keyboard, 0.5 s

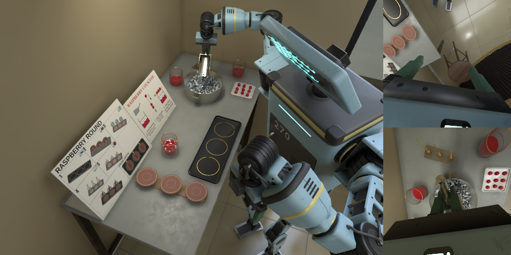R 90 889 1394, 3 98 22, 99 0 -13, 15. L 154 722 390, 0 100 0, 43 0 -90, 110. Base. Camera 1970, 1 74 68, 100 -1 0

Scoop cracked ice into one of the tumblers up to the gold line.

R> x15
